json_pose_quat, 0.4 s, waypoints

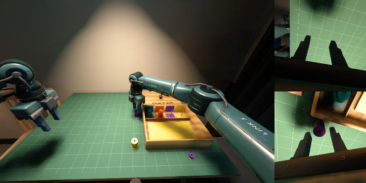R 561 -4 864, -1 -1 -100, -86 -50 1, 43. L 373 335 966, -1 0 -100, 100 1 -1, 44. Base. Head -1 31. Camera 119 -1 1259, 86 -1 -52, -2 -100 0
{"right": {"position": [0.561, -0.004, 0.864], "rotation": [0.004, 0.867, -0.498, -0.001], "gripper": 0.043}, "left": {"position": [0.373, 0.335, 0.966], "rotation": [0.004, -0.703, -0.711, 0.002], "gripper": 0.044}, "base": [0.000, 0.000, 0.000], "head": [-0.015, 0.542]}

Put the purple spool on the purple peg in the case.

{"right": {"position": [0.563, -0.004, 0.834]}}
